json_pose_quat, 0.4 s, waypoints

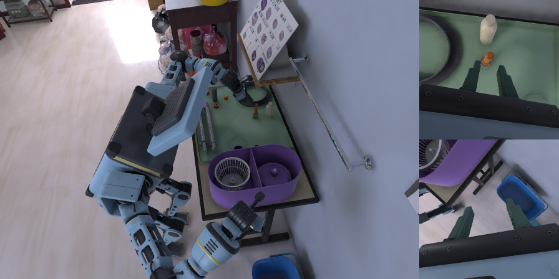R 523 -257 967, 12 35 -93, 95 -32 0, 60. L 492 484 852, 57 7 -82, 12 -99 0, 31. Base. Camera 511 -683 1959, -15 62 -77, 99 14 -7
{"right": {"position": [0.523, -0.257, 0.967], "rotation": [0.111, -0.798, -0.572, -0.152], "gripper": 0.060}, "left": {"position": [0.492, 0.484, 0.852], "rotation": [0.017, -0.953, -0.058, -0.298], "gripper": 0.031}, "base": [0.000, 0.000, 0.000]}

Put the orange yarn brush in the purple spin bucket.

{"left": {"position": [0.517, 0.488, 0.816], "rotation": [0.017, -0.953, -0.059, -0.298]}}
